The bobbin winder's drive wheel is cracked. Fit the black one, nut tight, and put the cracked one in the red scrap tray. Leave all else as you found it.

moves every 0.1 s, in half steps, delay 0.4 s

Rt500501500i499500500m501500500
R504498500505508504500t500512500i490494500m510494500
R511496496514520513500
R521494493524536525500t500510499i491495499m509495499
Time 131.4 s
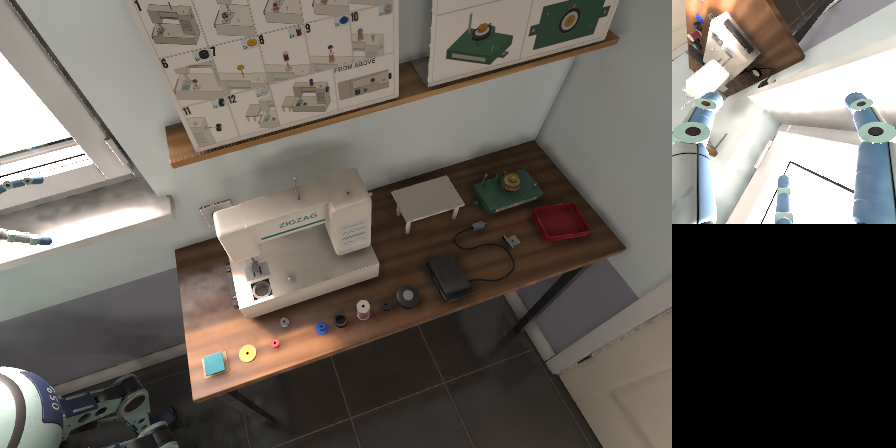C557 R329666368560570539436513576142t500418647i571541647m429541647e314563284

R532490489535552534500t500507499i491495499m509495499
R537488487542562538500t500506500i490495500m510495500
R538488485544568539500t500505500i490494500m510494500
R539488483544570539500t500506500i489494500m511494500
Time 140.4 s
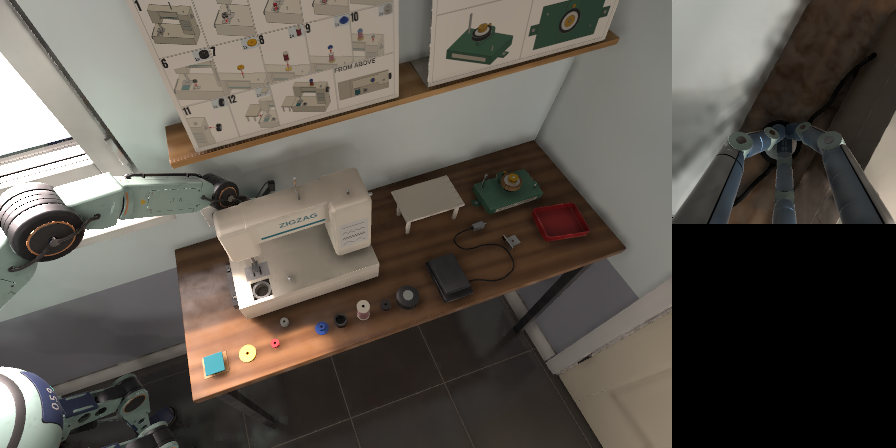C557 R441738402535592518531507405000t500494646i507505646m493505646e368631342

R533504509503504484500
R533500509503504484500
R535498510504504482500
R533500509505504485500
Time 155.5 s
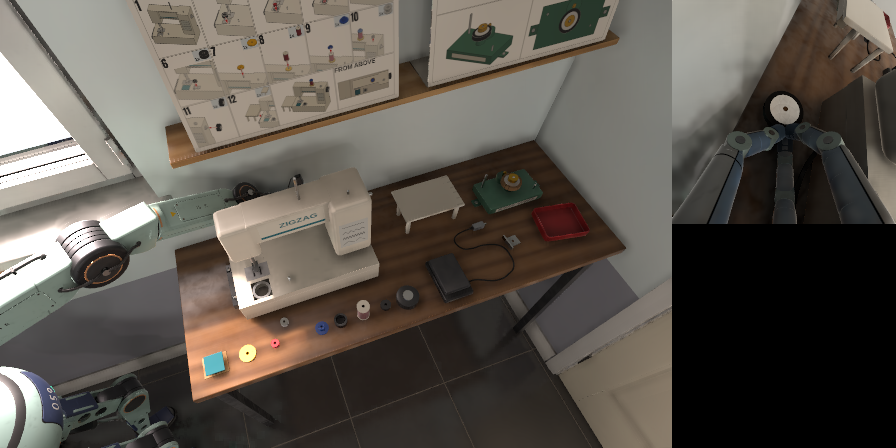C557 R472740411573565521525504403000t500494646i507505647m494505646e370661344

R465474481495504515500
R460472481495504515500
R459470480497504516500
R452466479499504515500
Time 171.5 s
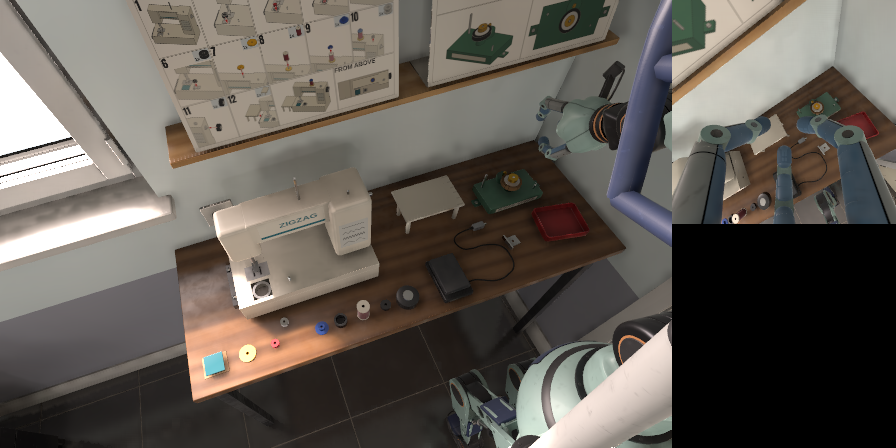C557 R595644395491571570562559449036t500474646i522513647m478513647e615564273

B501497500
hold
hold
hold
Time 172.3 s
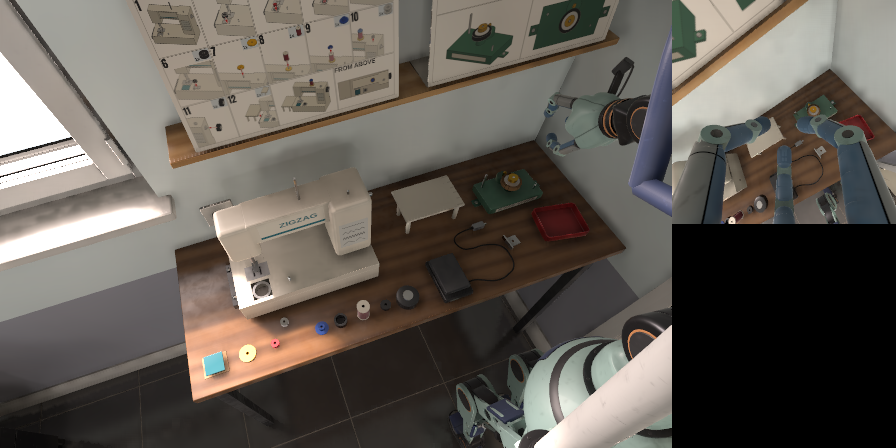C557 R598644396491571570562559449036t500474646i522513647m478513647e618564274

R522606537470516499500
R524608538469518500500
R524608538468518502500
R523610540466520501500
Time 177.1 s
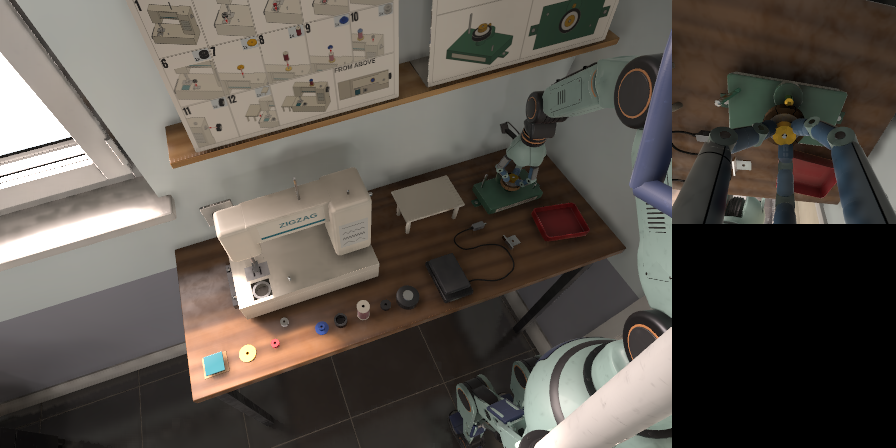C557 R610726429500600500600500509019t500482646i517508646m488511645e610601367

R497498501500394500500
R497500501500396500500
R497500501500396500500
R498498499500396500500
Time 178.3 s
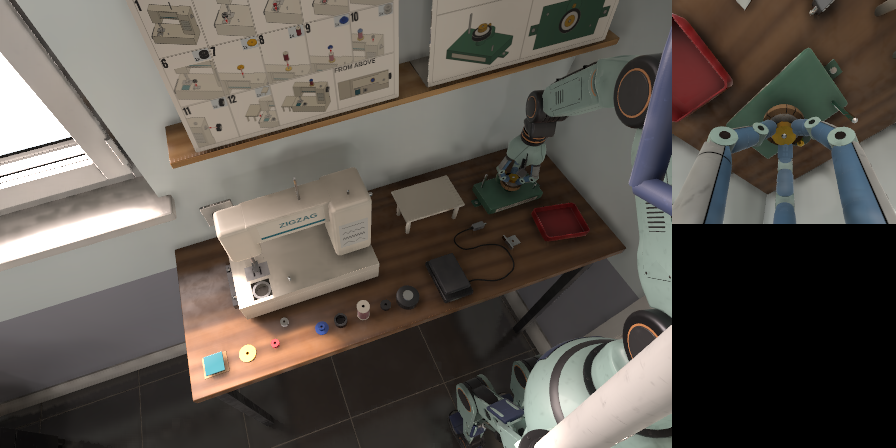C557 R610726430500600500426500567019t500482646i516509646m486510646e610601367

R502498496498394499500t501517491i480482485m516488490
R502498496499396497500
R502500496501396498500
R503498499500396500500
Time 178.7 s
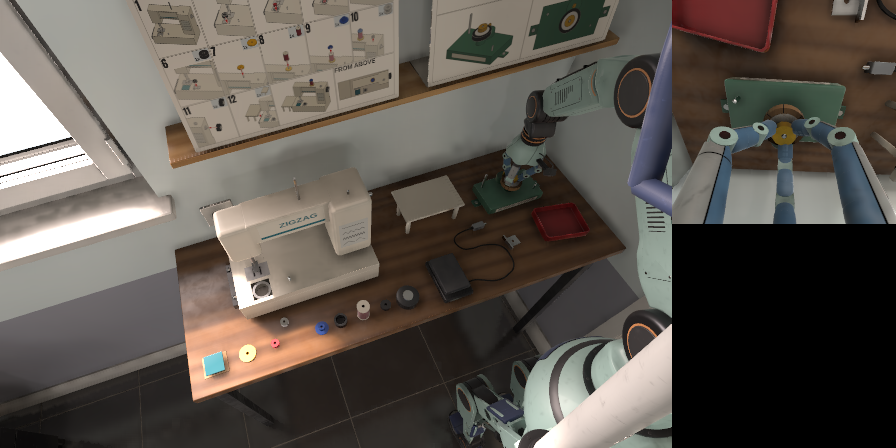C557 R609726430499600500400499497019t500482646i516509646m486510646e610601367

R503498499500396500500
R504498500500404500500t501518491m516490490
R504498500500438500500
hold
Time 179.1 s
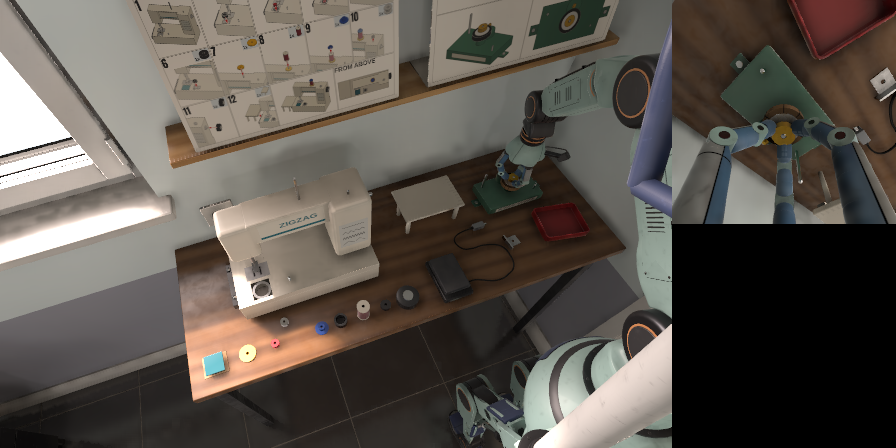C557 R609726429500600500432500427019t500481646i516509645m486509646e610601367

hold
R502498501500500500500m515490491
hold
hold
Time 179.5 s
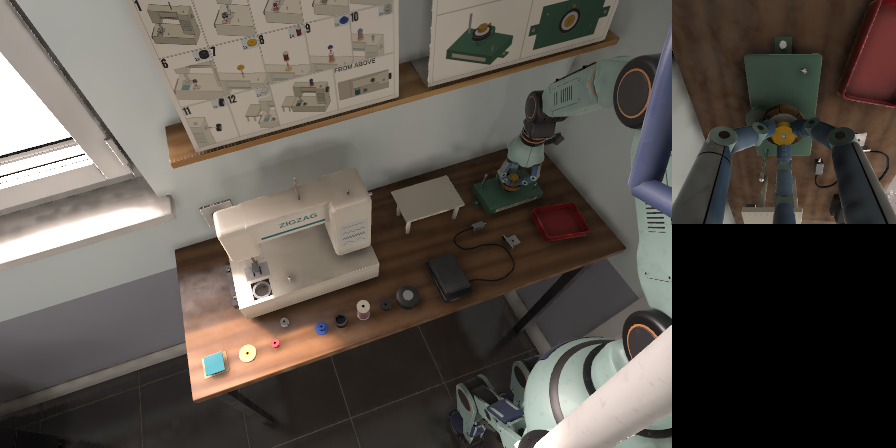C557 R609726429500600500481500402019t500481646i516509645m486509646e610601367

R504500502t501513494i484488490m511492494
R504500502500508500500t500505498i495495497m504497498
R504500502500546500500t500499500i501500500m499500500
R502500501500588500500t500497500i503501500m498501500
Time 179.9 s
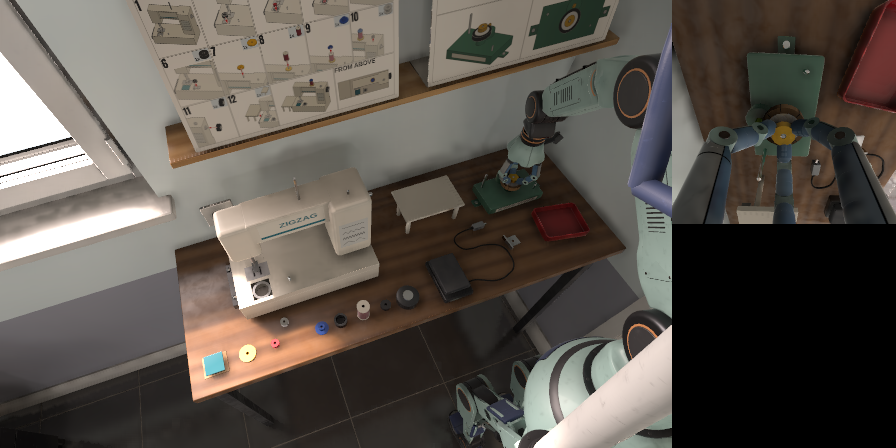C557 R609726429500600500482500402019t500481646i516509645m486509646e610601367

R502500501500610500500t500497500i503501500m498501500
R502500501500614500500
R500500500500612500500
R500500500500612500500
R500500500500612500500
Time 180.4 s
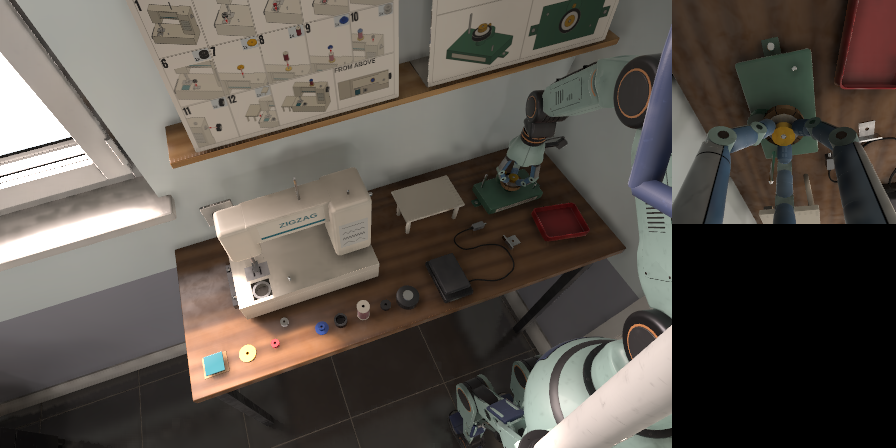C557 R609726429500600500442500418025t500479646i518510646m483511646e610601367

R500500500500614500500m500499499
R500500500500612500500m499500500
R500500500500610500500m498501500
R500500500499610502500
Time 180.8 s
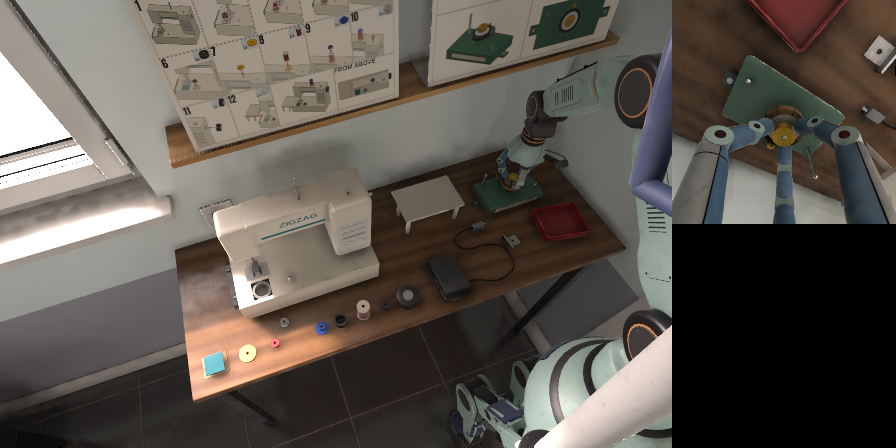C557 R609726429500600500401500488027t500478646i519510646m482511646e610601367

R500500500499610502500
R500500500500612500500t500499500i501501500m499500500
R500500500500612500500
R500500500500612500500
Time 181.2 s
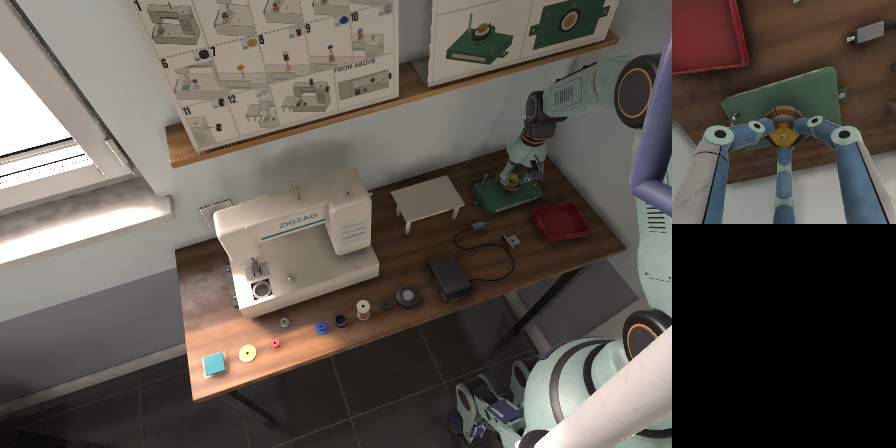C557 R609726429500600500425500566028t500478646i519510646m481511646e610601367

R502500501500612500500i501501501
R500500500500610500500
R500500500499610502500m499501500
R500500500499610502500
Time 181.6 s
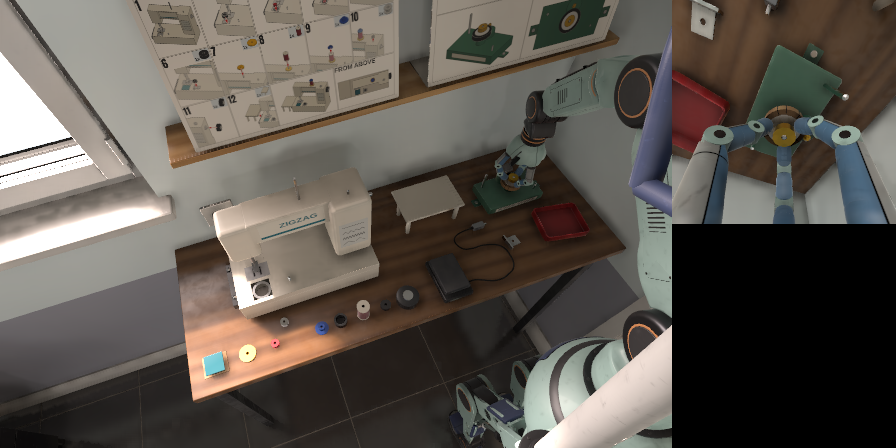C557 R609726429500600500499500600030t500477646i520511646m480511646e610601367

R500500500500612500500
R500500500500612500500
R500500500500612500500
R500500500500612500500
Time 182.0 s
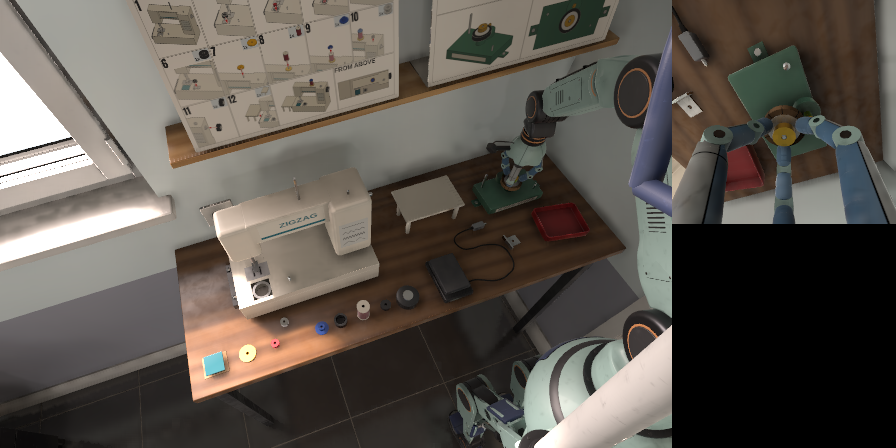C557 R610726429500600500573500569031t500477646i521512647m480512646e610601367

R500500500500610500500
R500500500500610500500
R500500500500612500500
R498500499500612500500
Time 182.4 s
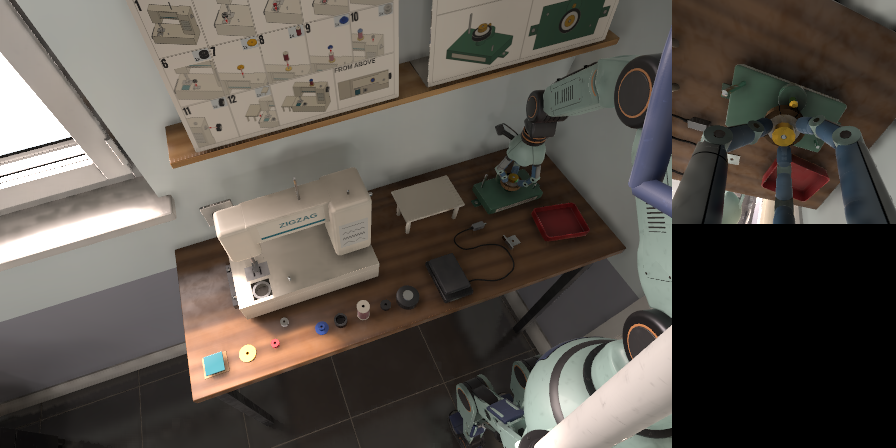C557 R610726429500600500600500492032t500477646i521512647m479512646e610601367

R498500499500602500500t500504501i495497500m503498501
R500500500500564500500
R502500501500524500500t500504500i495497500m504497500
Rt500505500i495498500m505497500
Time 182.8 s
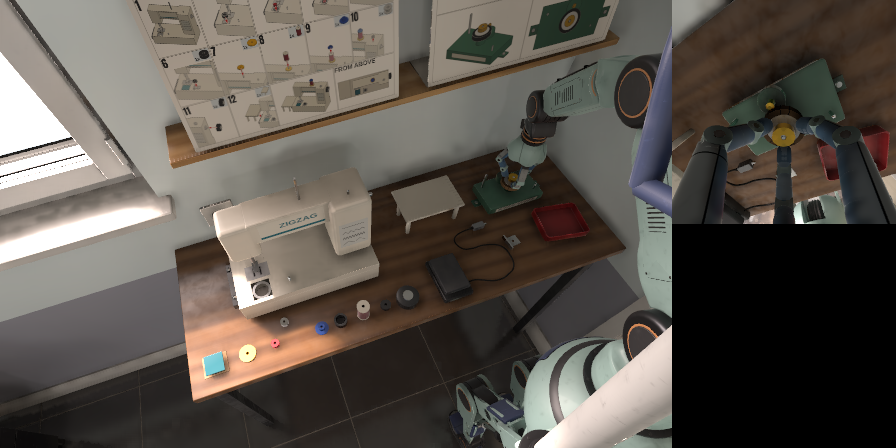C557 R610726429500600500560500420032t500477646i521512647m479512646e610601367

Rt500503499i497499499m503498499
Rt500506497i494496496m507496496
Rt500508496i490494494m511494494
R500500500500492500500
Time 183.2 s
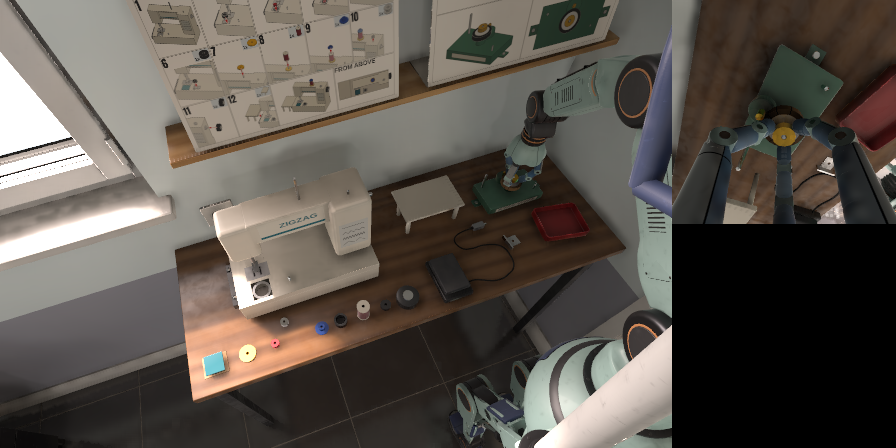C557 R610726429500600500525500403024t500480647i517510647m482510647e610601367

R500498500500454500500t500508496i490494495
R500498500500412500500
R500498500500392500500i490493495m511495495
R501498498500390500500t500508497
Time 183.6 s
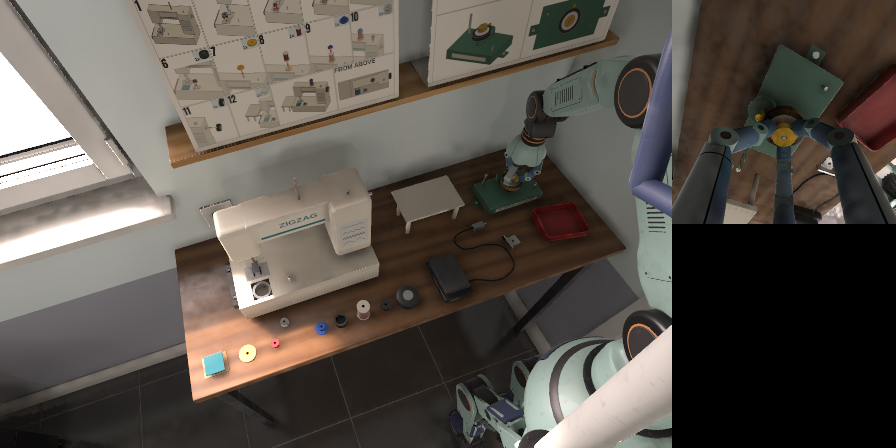C557 R610726429500600500527500404021t500482647i516509646m483509646e610601367

R501498498500390500500
R500498500500388500500
R500498500500388500500
R500498500500388500500
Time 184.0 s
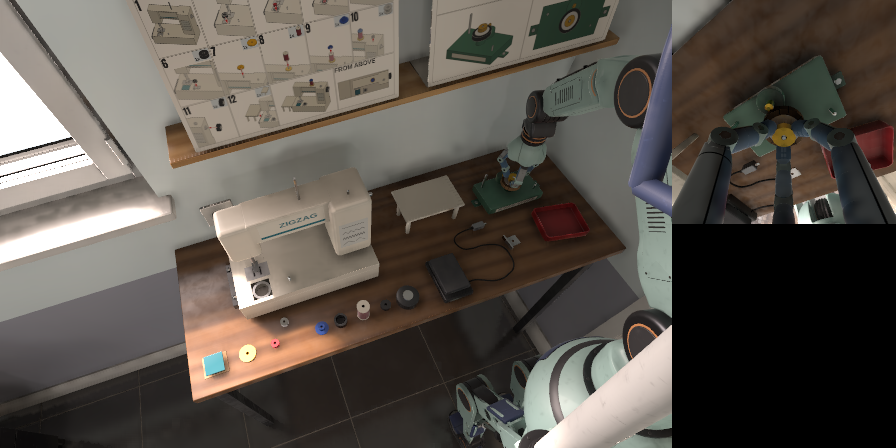C557 R610726429500600500584500446021t500482646i515509646m483509646e610601367

R500498500500390500500
R500498500500390500500
R500498500500388500500
R500498500500388500500
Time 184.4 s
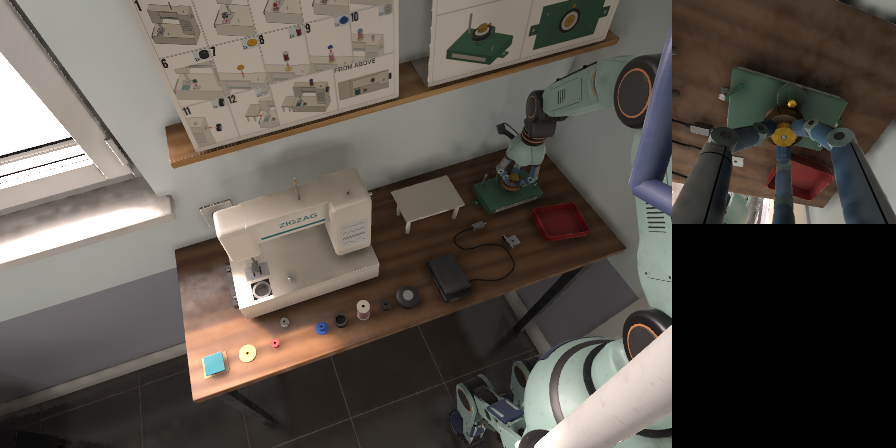C557 R609726429500600500596500527021t500482647i516509646m483509646e610601367

R500498500500390500500
R500498500500388500500
R500498500500388500500i490492494m511496495
R501498498500388500500
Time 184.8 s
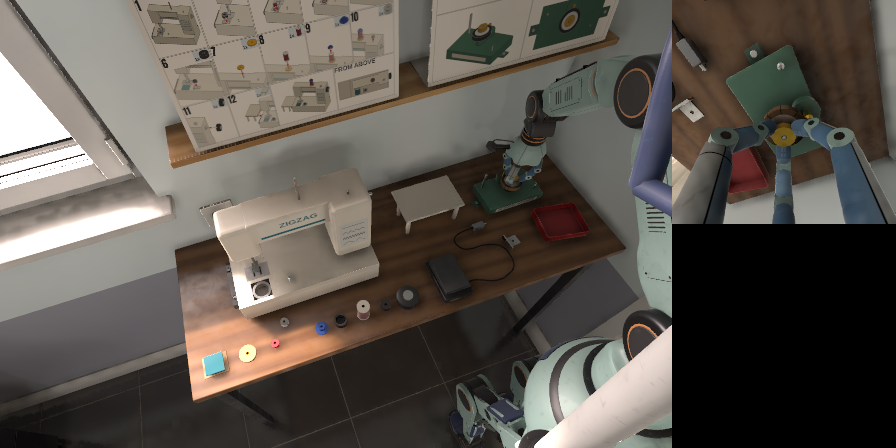C557 R609726429500600500545500589021t500482646i516509646m483509646e610601367

R500498500500388500500
R500498500500388500500
R500498500500388500500
R500498500500388500500
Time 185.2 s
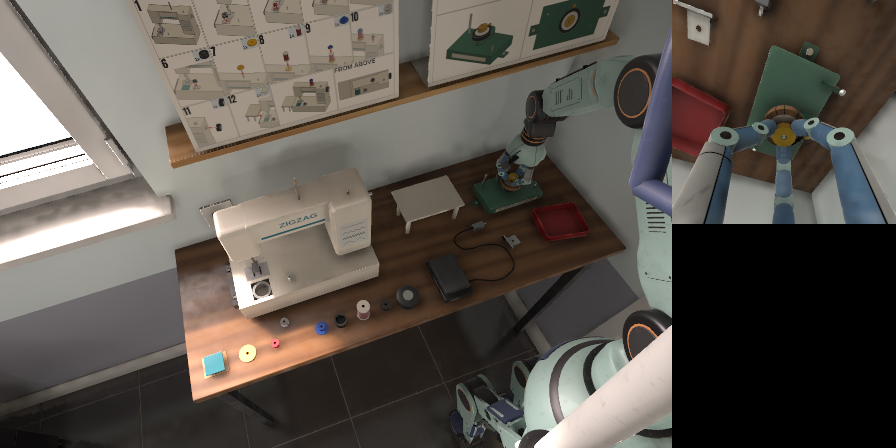C557 R609726429500600500464500593021t500482646i516509646m484510646e610601367

R500498500500388500500
R500498500500388500500
R500498500500388500500
R501498498500388500500
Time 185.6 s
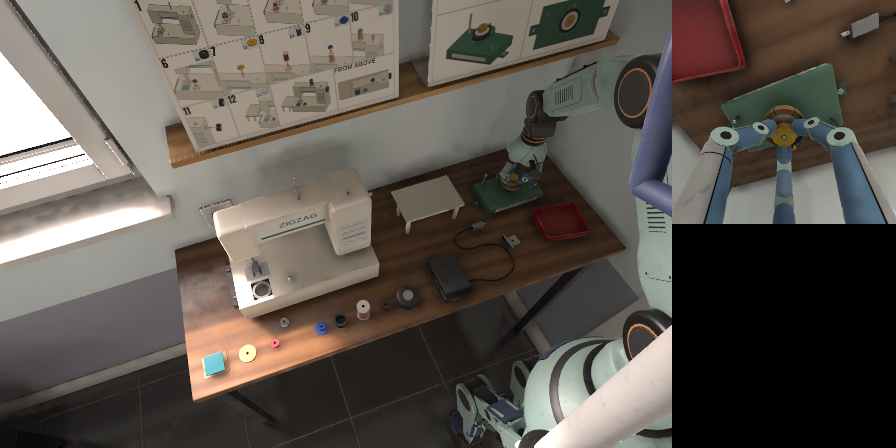C557 R609726429500600500407500536021t500482647i516509646m484510646e610601367

R501498498500390500500
R500498500500388500500
R500498500500388500500
R501498498502398501500t500506497i492494496m508496496
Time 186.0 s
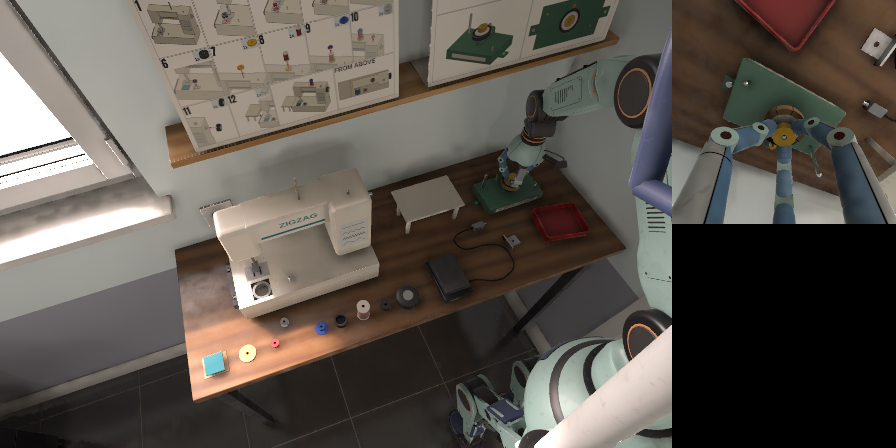C557 R609725429500600500411500455021t500482647i516509646m484510646e610601367

R501498498502436501500t500502499i497498499m503499499
R500500500500482500500t500499500i501501500m499501500
R500500500500542500500t500497500i503502500m498502500
R500500500500588500500t500496500i504502500m497502500
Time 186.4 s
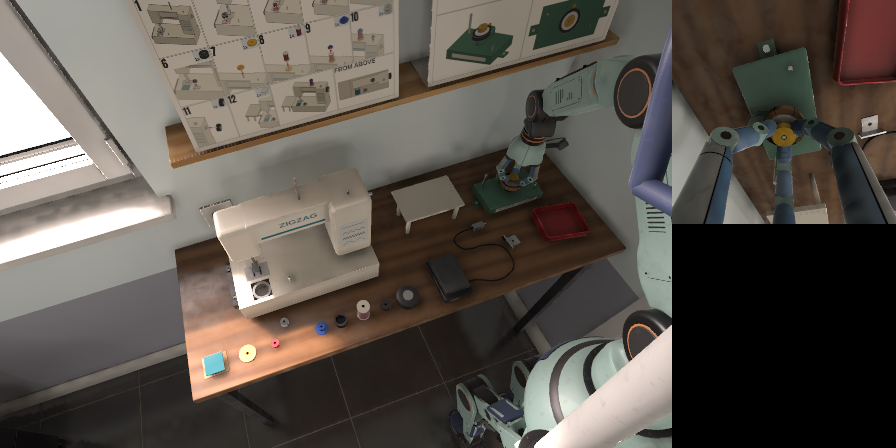C557 R609725429500600500471500404021t500482647i516509646m483510646e610601367

R500500500500606500500
R500500500500610500500
R500500500500612500500t500499500
R500500500500612500500
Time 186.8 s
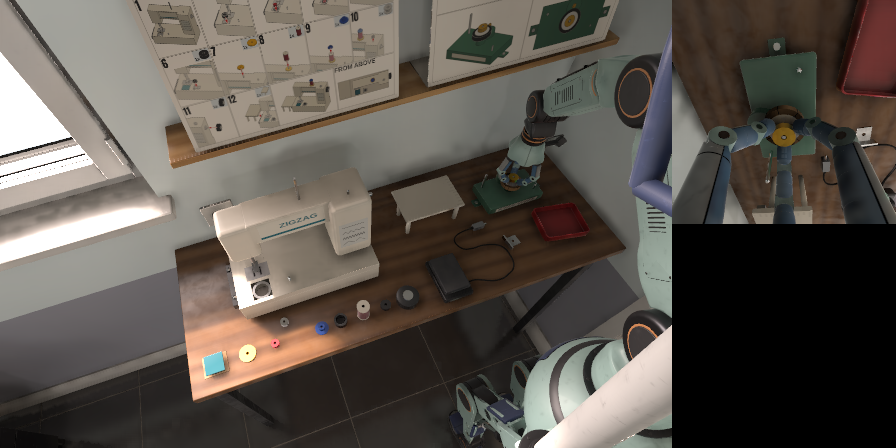C557 R610725429500600500450500413027t500478647i518510647m481511647e610601367

R500500500499612502500
R500500500499612502500
R500500500500610500500
R500500500498612499500
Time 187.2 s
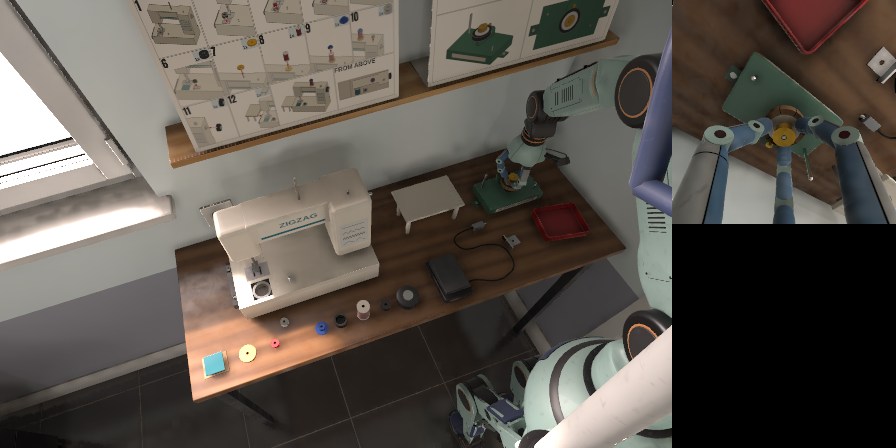C557 R610725429500600501402500478031t500476647i520511647m480512647e610601367

R500500500500610500500
R500500500500610500500
R500500500500612500500
R500500500500612500500
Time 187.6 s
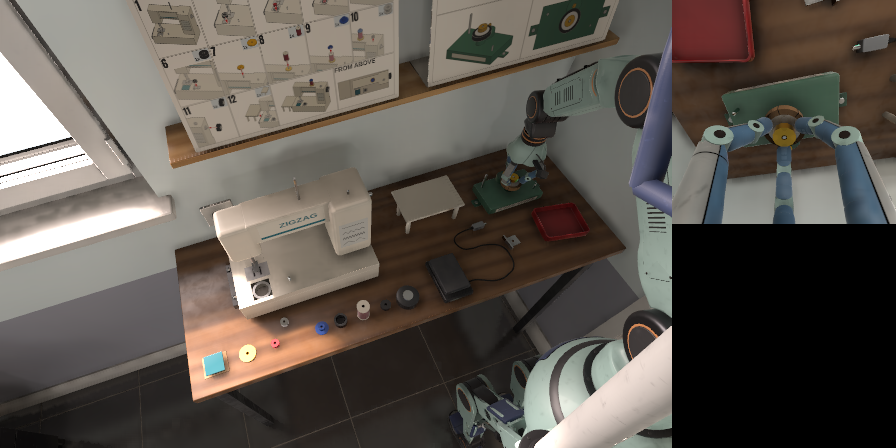C557 R609725429500600500419500558031t500476647i520512647m480512647e610601367

R500500500500610500500
R500500500499610502500
R500500500500612500500
R500500500500612500500
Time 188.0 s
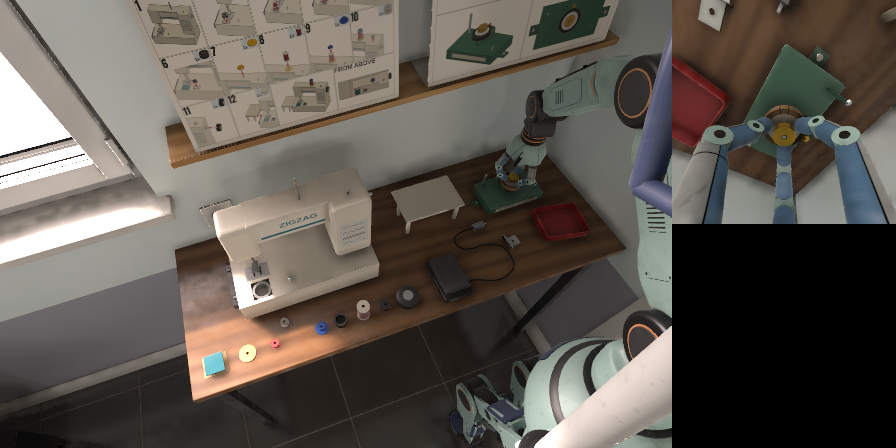C557 R610725429500600500488500599031t500476647i520512647m480512647e610601367

R500500500502612501500
R500500500500610500500
R500500500500610500500
R500500500500610500500
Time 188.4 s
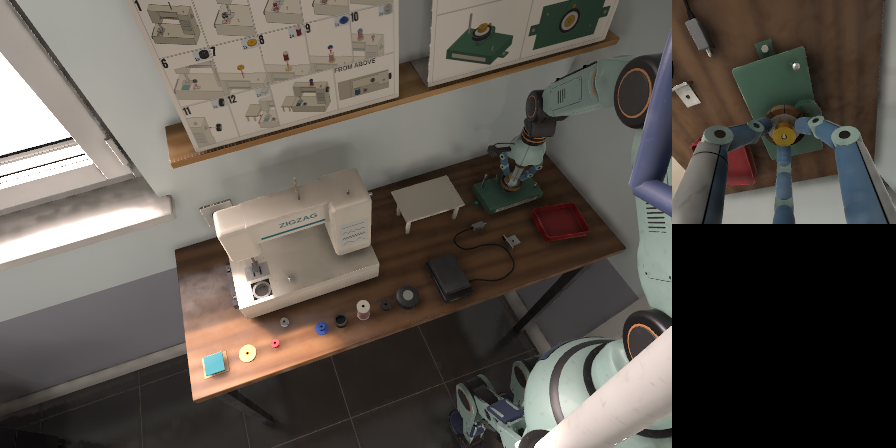C557 R609725429500600500566500575031t500476647i520512647m480512647e610601367

R500500500500612500500
R500500500500612500500
R500500500500612500500
R500500500500610500500
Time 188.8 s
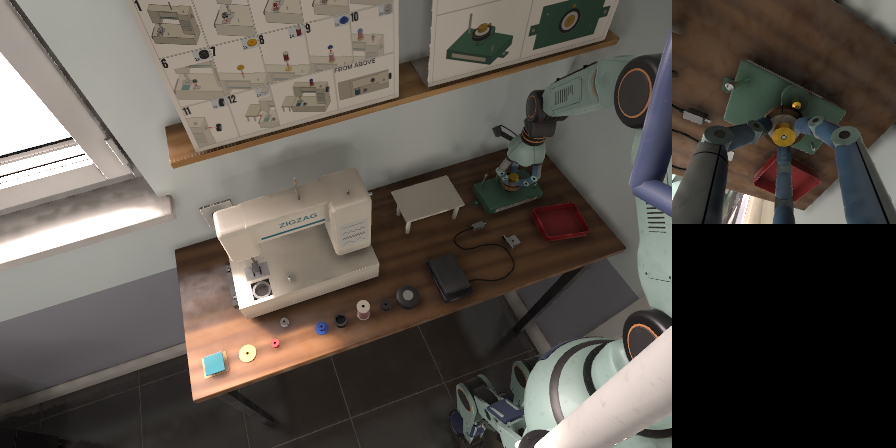C557 R609725429500600500600500502031t500476647i520512647m480512647e610601367

R500500500500610500500
R500500500500604500500t500505500i495497500m505497500
R500500500500566500500
R500500500500526500500t500505500i495497500
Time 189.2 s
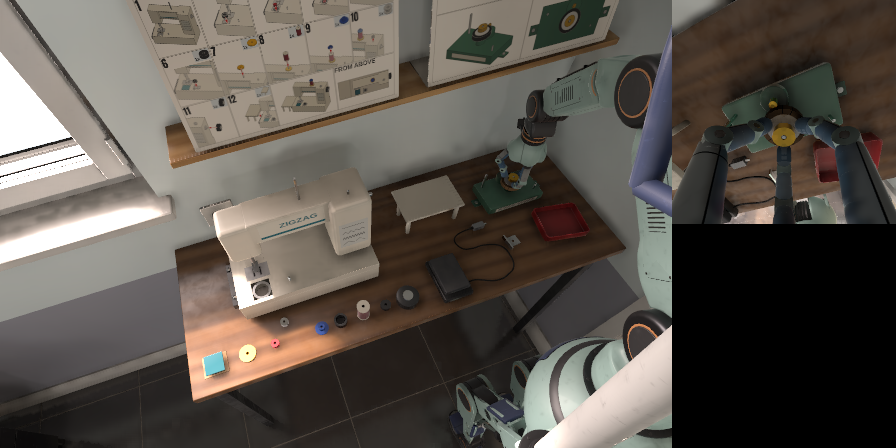C557 R610725429500600500569500427031t500476647i520512647m480512647e610601367

Rt500501499i498499499m501499499
Rt500504498i494497497m505497497
Rt500507497i490495495m509494495
Rt500509496i488494494m511493494
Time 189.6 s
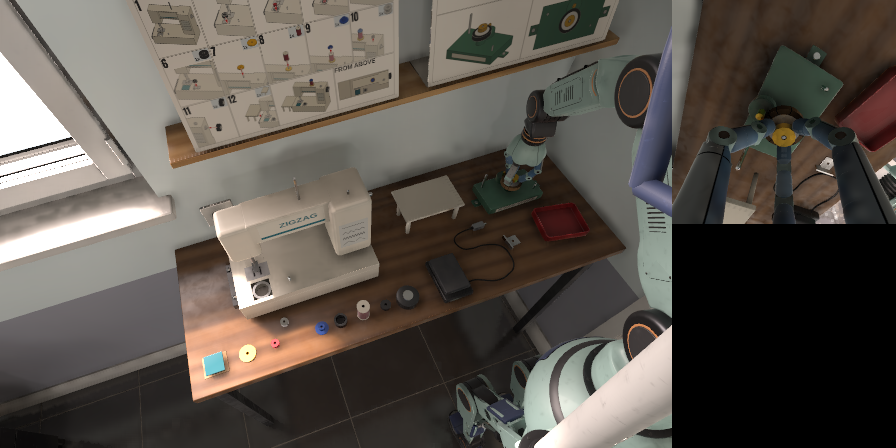C557 R610725429500600500525500403023t500480647i517509647m483510647e610601367

R498498499500492500500
R498498499500452500500
R500498500500412500500
R501498498500392500500m511494495
R499498497500388500500i490494495
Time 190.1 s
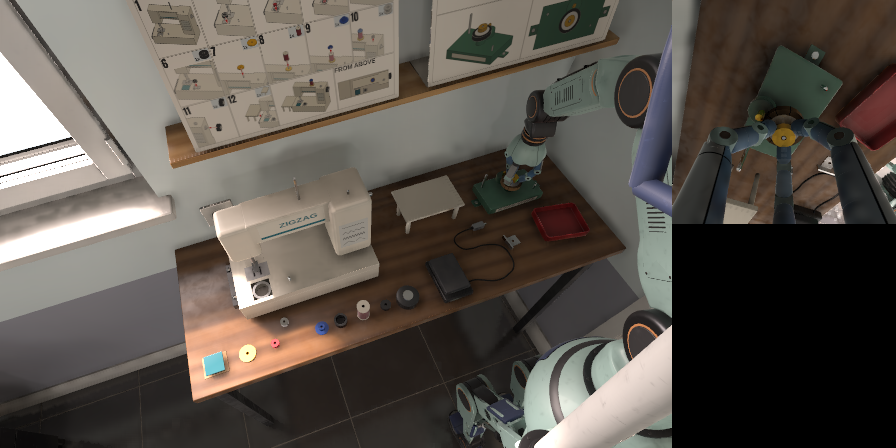C557 R610726429500600500527500404021t500481646i516509646m484509646e610601367

R499498497500390500500
R501498498500390500500
R501498498500390500500
R501498498500388500500
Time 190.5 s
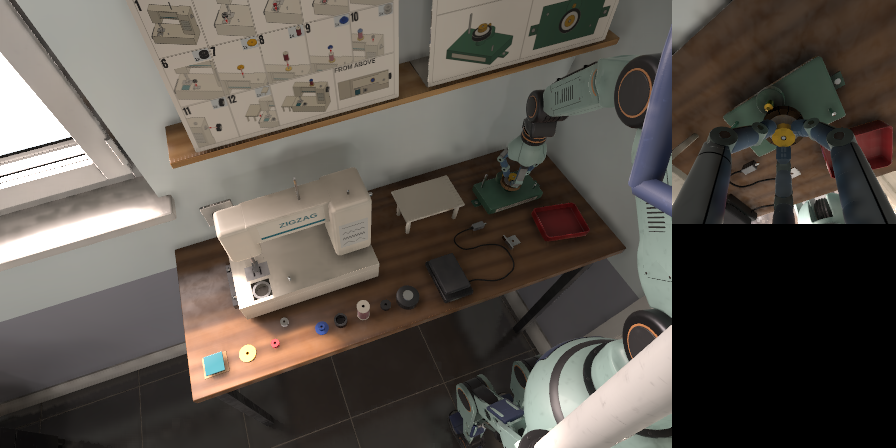C557 R610725429500600500584500447021t500481646i516509646m484509646e610601367

R501498498500386500500
R501498498500390500500
R501498498500390500500
R501498498500388500500
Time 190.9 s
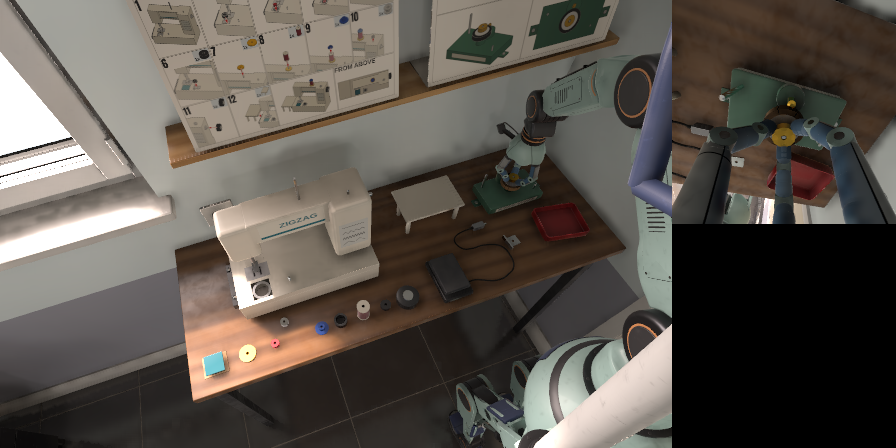C557 R609725429500600500596500527021t500481646i516508646m484509646e610601367

R501498498500388500500
R500498500500388500500
R500498500500390500500i489495494m510494495
R502498501500390500500
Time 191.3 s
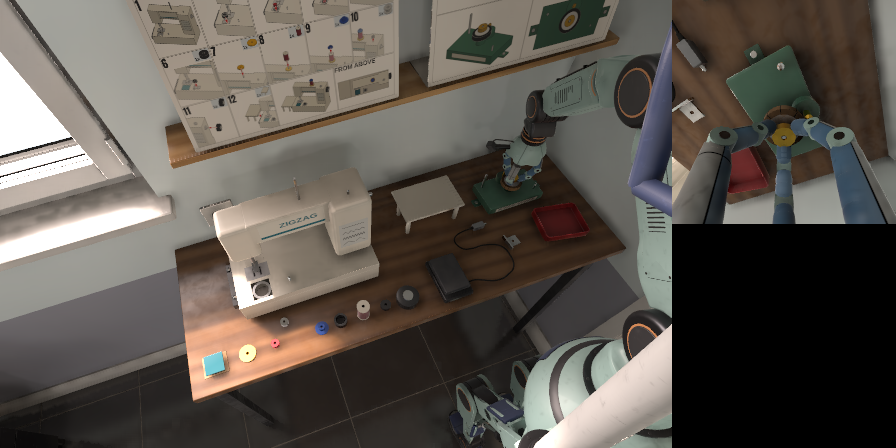C557 R609725429500600500545500589021t500481646i516508646m484509646e610601367

R502498501500388500500
R500498500500388500500
R500498500500388500500
R500498500501390498500
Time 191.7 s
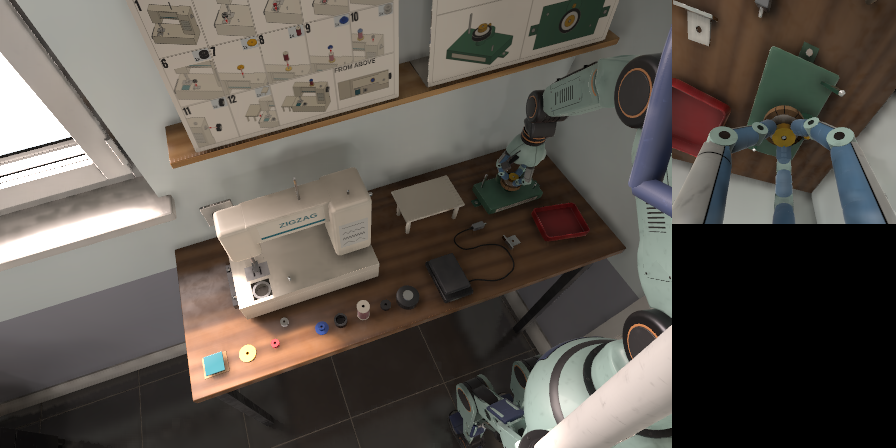C557 R609725429500600500464500593021t500481646i516509646m484509646e610601367

R500498500501388498500
R500498500500388500500
R502498501500390500500
R500498500500388500500
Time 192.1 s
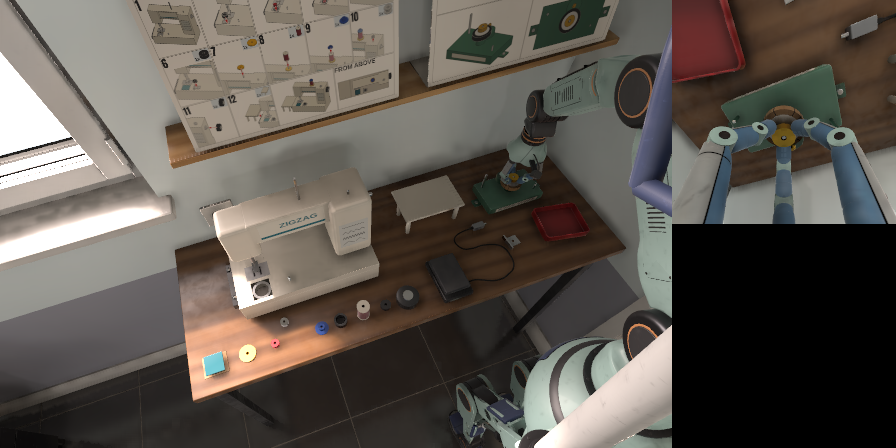C557 R609725429500600500407500536021t500481646i516509646m484509646e610601367

R500498500500388500500
R500498500500390500500
R500498500500388500500
R500498500500396500500t500506498i492496497m508496497
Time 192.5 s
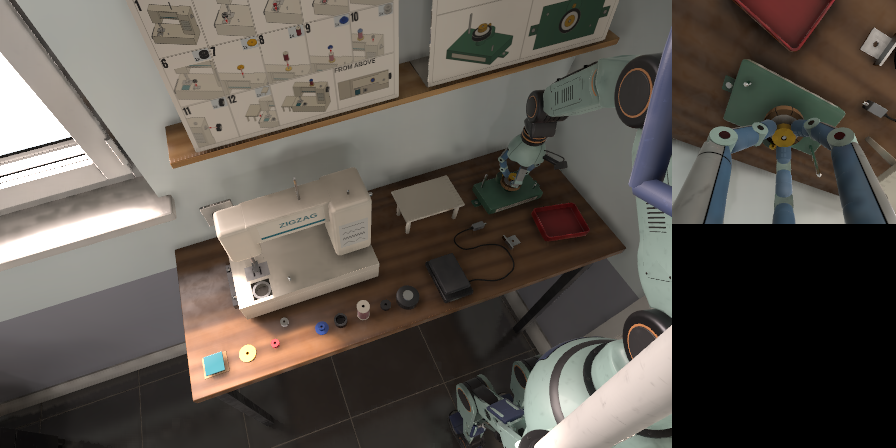C557 R610725429500600500411500455021t500481646i515509646m484509646e610601367

R500498500500434500500t500502499i497499499m503499499
R498498499500484500500t500499500i501501500m499500500
R498500499500542500500t500497500i503501500m497502500
R500500500500588500500t500497500i503501500
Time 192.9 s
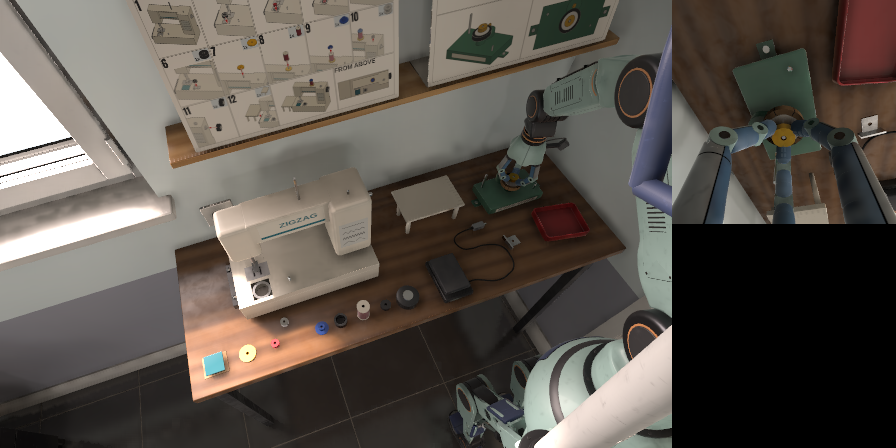C557 R610725429500600500471500404021t500481646i515509646m483509646e610601367

R500500500500608500500
R500500500500612500500i501501500
R500500500500612500500t500499500i501501500m499501500
R500500500500612500500i501501500
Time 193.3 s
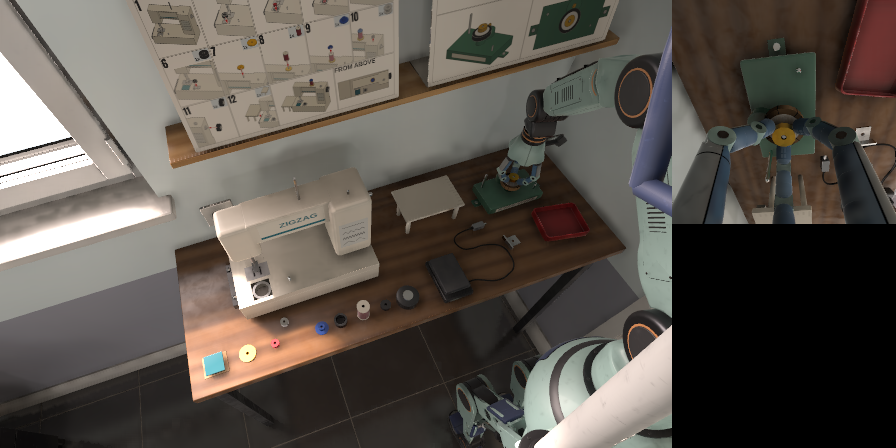C557 R610725429500600500450500413027t500479646i518510647m481510647e610601367

R500500500500610500500t500499500i501501500
R500500500500610500500i501501500
R500500500500610500500
R500500500500612500500
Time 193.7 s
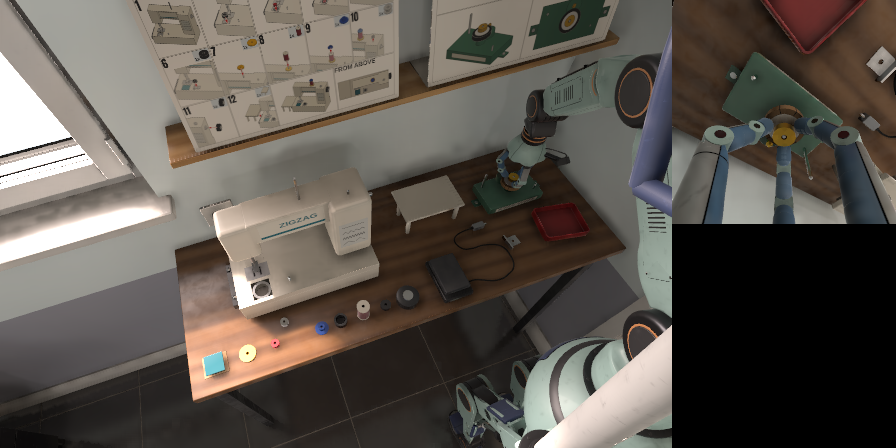C557 R610725429500600500402500479030t500477646i520511647m480512647e610601367

R500500500499612502500
R500500500499612502500
R500500500500612500500
R500500500500612500500
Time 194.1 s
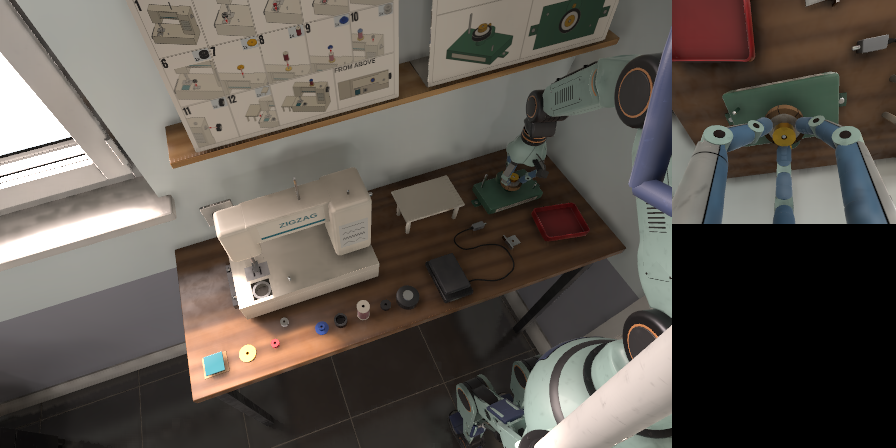C557 R610725429500600500418500557031t500476646i521512647m480512647e610601367

R500500500500612500500
R500500500500610500500
R500500500500612500500
R500500500500612500500
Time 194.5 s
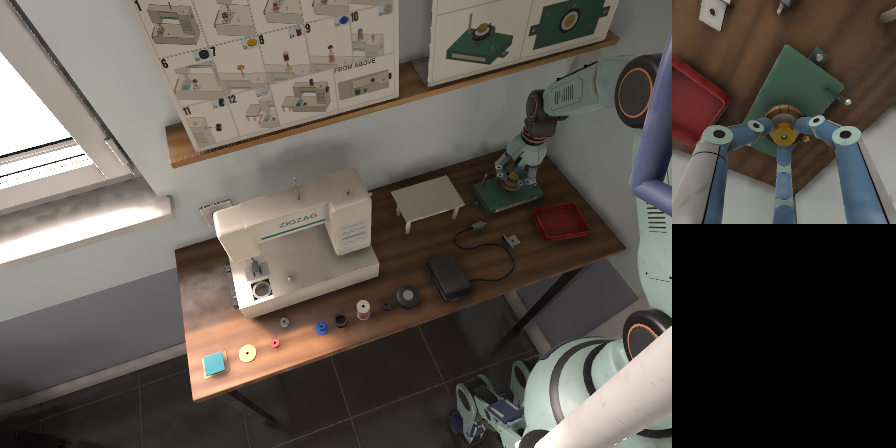C557 R609725429500600500489500599031t500476646i521512647m480512647e610601367

R500500500500610500500
R500500500500612500500
R500500500500612500500
R500500500500610500500
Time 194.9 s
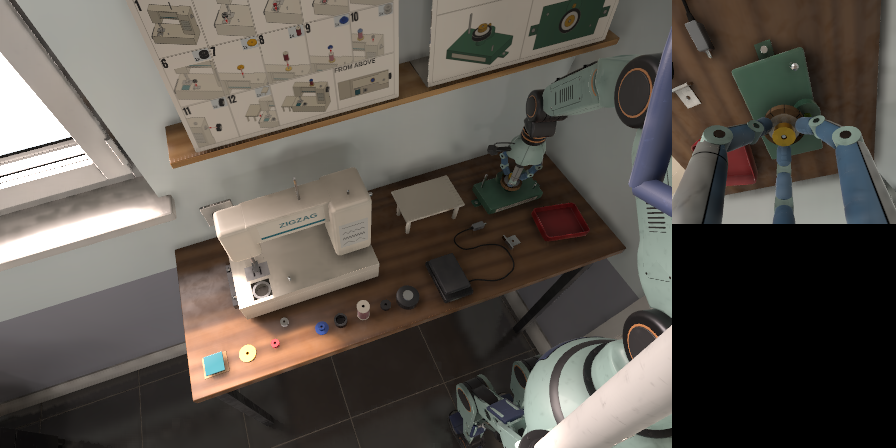C557 R609725429500600500566500575031t500476646i521512647m480512647e610601367

R500500500500610500500
R500500500500612500500
R500500500500610500500
R500500500500612500500
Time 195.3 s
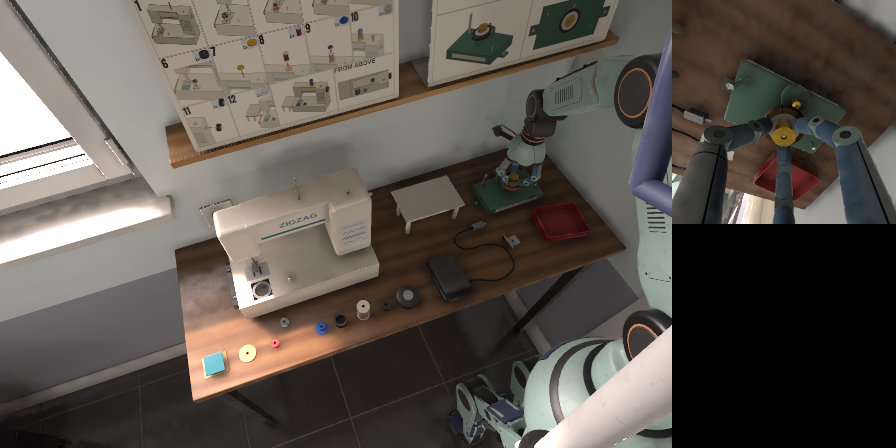C557 R609725429500600500600500502031t500476646i521512647m480512647e610601367

R500500500500610500500
R500500500500604500500t500504500i496497500m504497500
R500500500500566500500
R500500500501526498500t500504500i496497500m505497500
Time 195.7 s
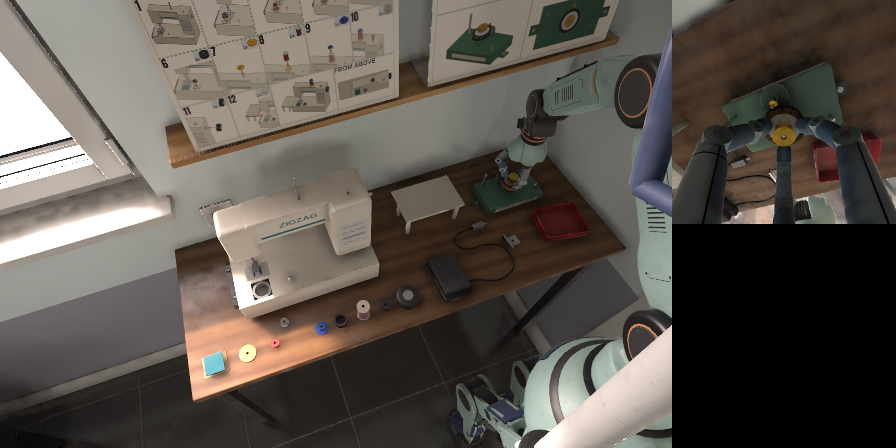C557 R609725429500600500569500427031t500476646i521512647m480512647e610601367

Rt500504500i495498500m502499500
Rt500504500i499500499m500500499
Rt500502499i495498498m505497498
Rt500505497i491495495m510494495
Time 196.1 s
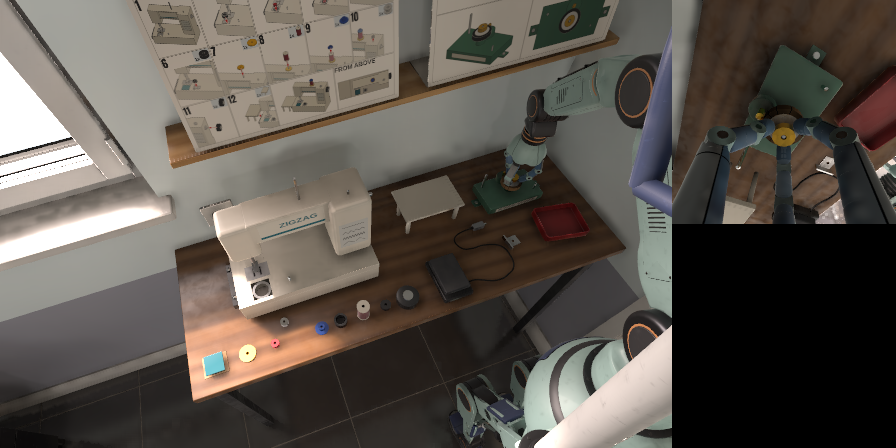C557 R610725429500600500525500403024t500480646i518510647m482510647e610601367

R501500498500492500500
R500500500500454500500i492495496m508495496
R500500500500412500500
R500498500500392500500m509496497
R500498500500388500500t500506498i492494496m510495496
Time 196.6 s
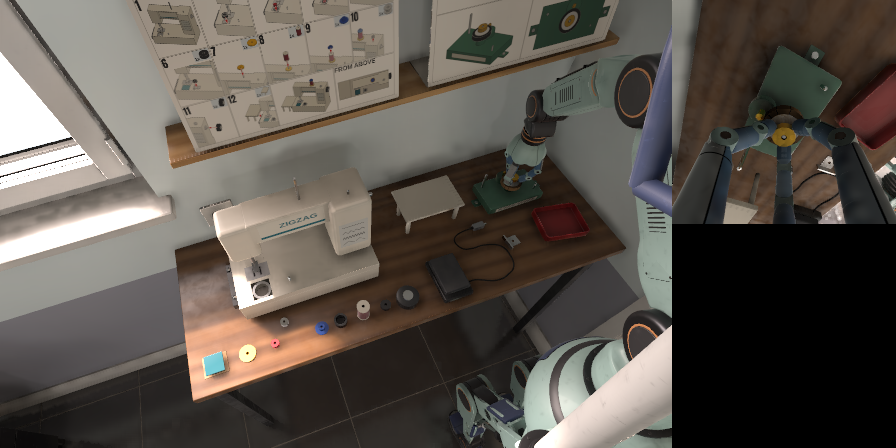C557 R610725429500600500525500403022t500481646i516509646m484510647e610601367

R500500500500388500500t500508497i491493495m511495495
R500500500500388500500i490493495
R500498500500388500500
R500498500500388500500
